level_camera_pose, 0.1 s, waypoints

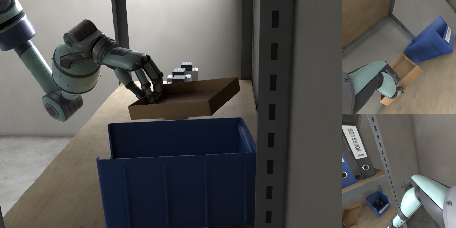R -485 -10 695, 72 66 22, 40 -14 -91, 96, tips 15 -12 123, 21 106 124, 4 106 125, -13 107 122. L -62 288 920, 46 89 -7, -71 41 58, 0, tips 16 -42 123, 21 -54 126, 5 -53 125, -11 -53 120. Camera 1335, -2 33 94, 100 5 0
R379497424572566522540486409096t500500500i500500500m500500500r500500500 L484572480546589493429541558000t500500500i500500500m500500500r500500500

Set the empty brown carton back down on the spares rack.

R379498424572566522540486409096 L483575481538592499422533553000t499473486i498520491m500507496r500502499
